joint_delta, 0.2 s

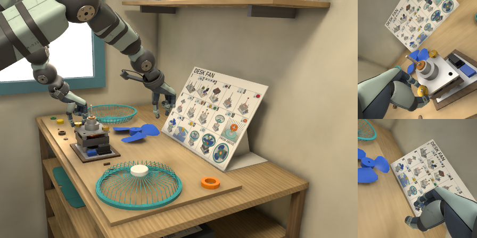R joints 127 14 37 86 28 -7 -29, 621 -94 164, 0 0 -100, 96 29 0, 17, tips 12 19 104, 13 60 106, 5 37 62, -9 34 55. L joints 138 0 42 137 52 19 45, 405 112 101, -1 0 -100, -97 -23 1, 13, tips 13 -21 104, 12 -57 106, 5 -38 54, -8 -35 49. Torso joints 701. Base. Camera 124 -1003 469, 50 81 -30, 86 -51 4

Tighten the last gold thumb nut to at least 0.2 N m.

R500499500499501499500499t500500500i499500500m500500500r500500499 L488417537421582310749501t500501500i500501500m500500500r500500500 B500500500
